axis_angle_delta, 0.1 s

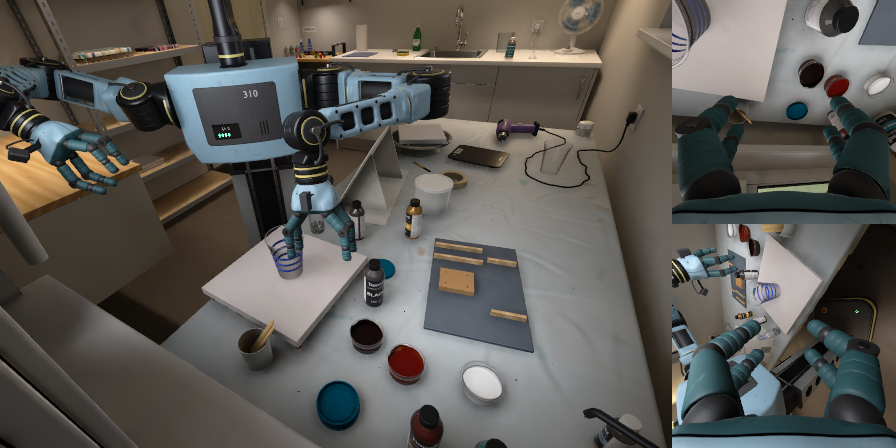R 297 -258 335, 12 69 -71, -12 -70 -70, 48, tips 18 -32 131, 19 32 131, -19 32 131, -19 -32 131. L 477 153 211, 26 2 -96, 41 90 13, 96, tips 19 56 131, 19 -56 131, -19 -56 131, -19 56 131. Base. Camera 961 136 602, -82 8 -57, 14 99 -6

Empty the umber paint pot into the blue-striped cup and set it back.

right position: 0.0 0.0 0.0; gripper: 4.8; ring: 0.0 -0.1 0.0
left position: 1.6 0.6 -0.5; rotation: -0.17 -0.24 0.96 12.0; gripper: 9.7; thumb: 0.0 0.0 0.0; index: 0.0 0.0 0.0; middle: 0.0 0.0 0.0; ring: 0.0 0.0 0.0
